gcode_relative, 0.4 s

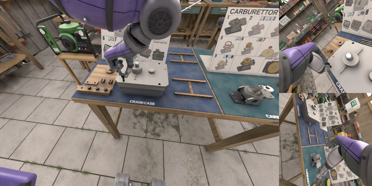R 348 -386 242, 27 -32 -91, 76 65 0, 96, tips 15 -12 123, 21 106 124, 4 106 125, -13 107 122. L 455 109 126, 1 6 -100, -28 -96 -6, 2, tips 16 -33 124, 16 -56 125, 6 -45 63, -10 -43 55. Base. Camera 186 10 352, 63 8 -77, 13 -99 0

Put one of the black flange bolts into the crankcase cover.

T2 G91 G1 X-0.4 Y2.2 Z-5.6 A-3.6 B0.4 C0.1 S0.0
T2 M100 (thumb) -1.6 0.0 0.1
